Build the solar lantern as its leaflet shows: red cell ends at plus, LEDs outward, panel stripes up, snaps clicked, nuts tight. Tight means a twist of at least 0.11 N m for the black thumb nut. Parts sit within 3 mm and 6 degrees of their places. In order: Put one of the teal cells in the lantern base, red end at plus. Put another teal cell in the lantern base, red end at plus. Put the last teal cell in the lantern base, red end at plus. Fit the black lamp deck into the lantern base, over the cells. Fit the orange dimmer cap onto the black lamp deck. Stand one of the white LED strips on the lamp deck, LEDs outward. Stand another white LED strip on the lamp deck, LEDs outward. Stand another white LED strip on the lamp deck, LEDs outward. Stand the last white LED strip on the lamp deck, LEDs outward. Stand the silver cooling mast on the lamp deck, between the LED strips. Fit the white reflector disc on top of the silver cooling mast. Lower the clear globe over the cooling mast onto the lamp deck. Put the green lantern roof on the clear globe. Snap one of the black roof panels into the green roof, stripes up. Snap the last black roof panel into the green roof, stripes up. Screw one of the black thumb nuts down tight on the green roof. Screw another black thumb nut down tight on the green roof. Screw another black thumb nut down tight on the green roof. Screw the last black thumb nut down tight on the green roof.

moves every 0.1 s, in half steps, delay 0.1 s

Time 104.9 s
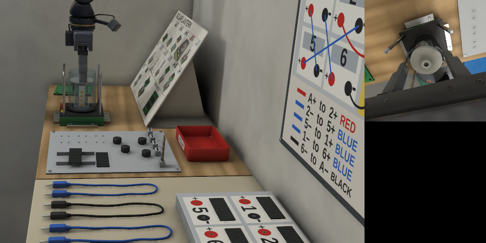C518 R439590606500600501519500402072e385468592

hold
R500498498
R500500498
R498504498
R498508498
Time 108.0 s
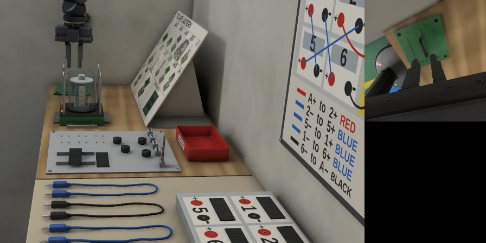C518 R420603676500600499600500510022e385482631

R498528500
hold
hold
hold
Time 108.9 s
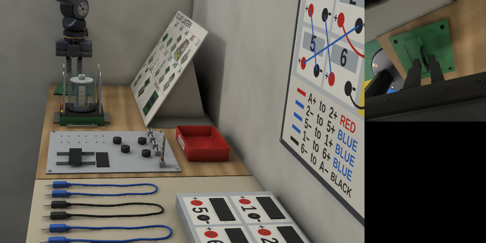C518 R420613676500600500599500511018e388488635

hold
hold
R498498498500502500482
hold
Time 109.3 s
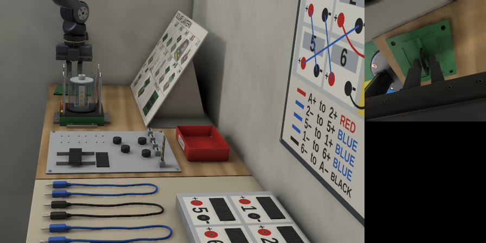C518 R421615676500600500599500511018e389489635

hold
hold
hold
hold
R499472496
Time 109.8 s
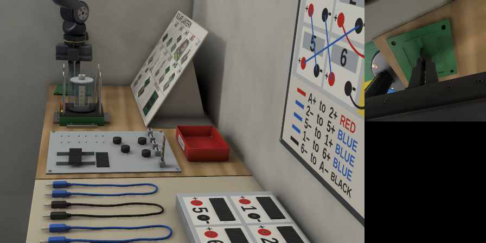C518 R421615676500600500600500510005e389489636

R501442492
R505414481502498500500
R508402463
R515404440500498500500
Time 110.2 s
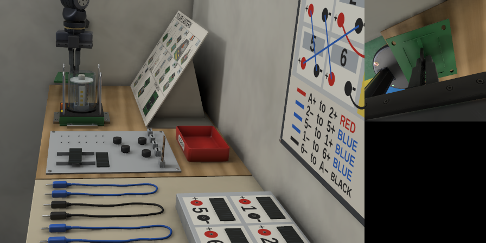C518 R421601673500600501599500511005e385482630

R520416418498496500500
R524434405
R526446395500496500500
R529452389500496500500
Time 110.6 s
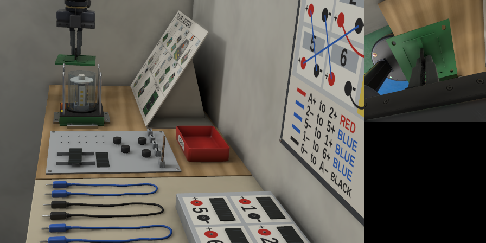C518 R427583652500600501599500513005e379469610

R529454389498496500500
R529454389498496500500
R527456389498496500500
R529454389498496500500
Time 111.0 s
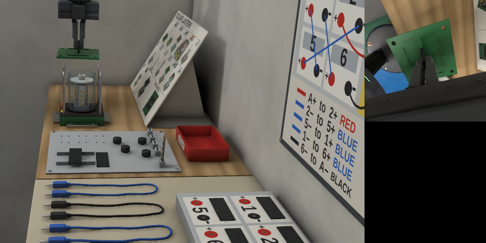C518 R433574629499600501599500516005e373464597

R529460391498496500500
R525488403498496500500
R520520418498496500500
R514538449
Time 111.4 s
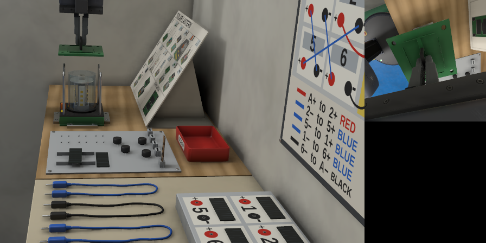C518 R438571608499600500598501519005e372463590

R507540479
R501526496
hold
hold
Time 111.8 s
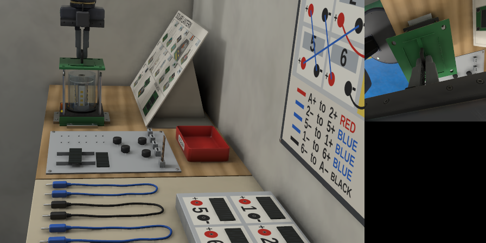C518 R439576606499600500598501520005e376464590

hold
R500500500
R500506500
R500510500
R498510500
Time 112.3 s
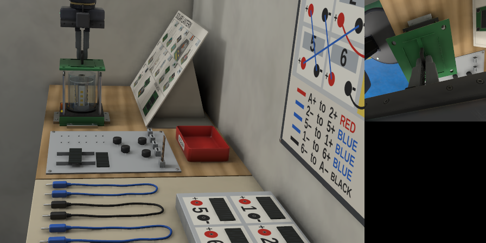C518 R439578606500600500598500519005e377464590

R498510500
R498510500
hold
hold
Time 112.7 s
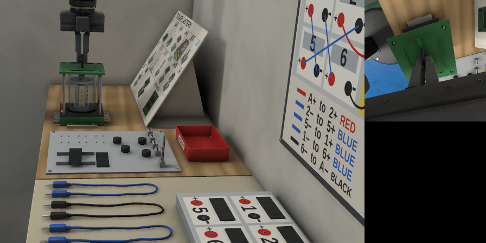C518 R439580606500600500598501519005e378465590

R500500498
R500508498
R500516498
R498512500
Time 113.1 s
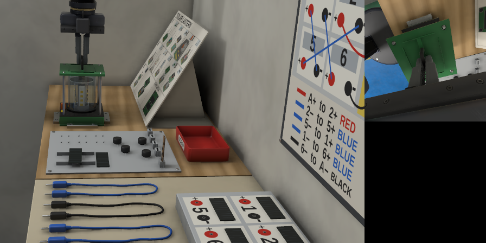C518 R439581606499600500598501519005e378465591

hold
hold
hold
R500500498500500500511
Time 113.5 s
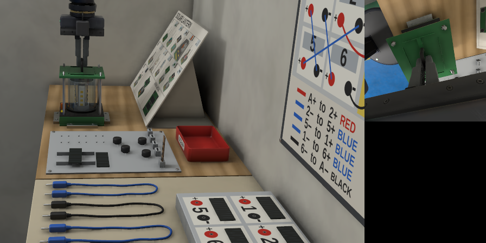C518 R439582606500600500598500519005e379465591

hold
hold
hold
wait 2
R498472498
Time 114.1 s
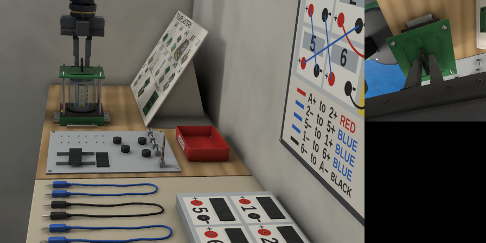C518 R439582606500600500598500519016e380465591

R499448492500504500540
R504450462500522498540
R509472429500544500540
R512506405500558500540
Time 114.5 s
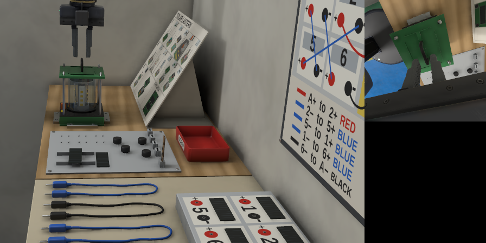C518 R439575603500600500599500513026e374463589

R514534395500566500540
R514546391500568500540
R513548387500568500539
R513548387500568500500
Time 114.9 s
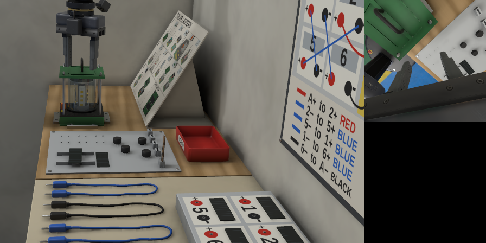C518 R443581578500600501592500460066e381465580

R515548387498570500500
R515548389498570500500
R512548391498568500500
R514552391498568500500
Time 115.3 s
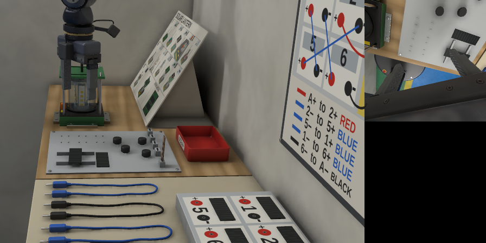C518 R445590557500600501565501424092e389470572

R514556397498564500500
R510568419498550500500
R506576444498534500500
R504568472500518500500
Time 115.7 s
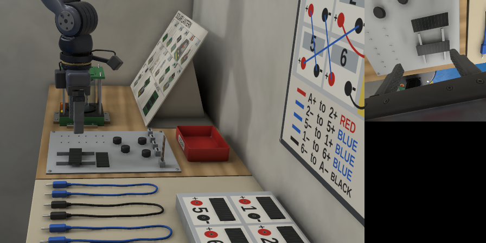C518 R448604535499600501522501402092e401481557

R501550492
R498526500
hold
hold
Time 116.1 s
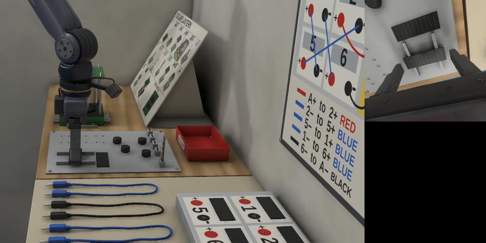C518 R448613533499600501517501401092e405485554

R500498500
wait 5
R498500502
hold
hold
hold
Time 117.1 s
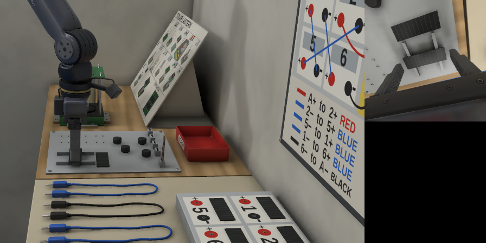C518 R448613533500600501517501401092e405485554

R500514502498502500500
R500526502
R500520502
hold
hold
